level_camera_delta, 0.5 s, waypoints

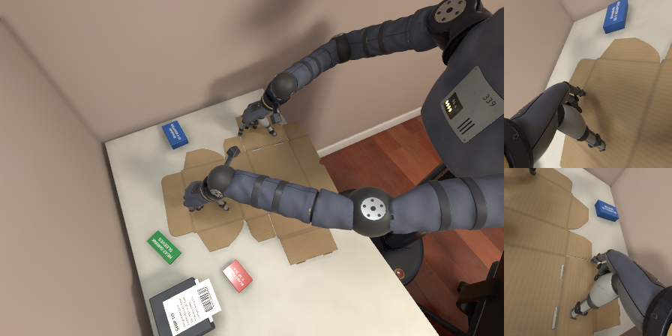R 14 755 598, 15 99 -2, -98 15 11, 73, tips 15 -12 123, 15 108 123, 6 44 75, -10 40 66, -21 39 60. L -136 756 338, 13 99 -4, 94 -13 -32, 71, tips 15 12 123, 15 -105 124, 6 -43 75, -10 -40 66, -21 -39 60. Base. Camera 776, 0 85 52, 100 0 0

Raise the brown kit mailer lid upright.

R543504455499521498496t500500500i501492503m500500499r500500500l500500500 L502505498499499498499t500500500i501498499m500500499r500500500l500500500
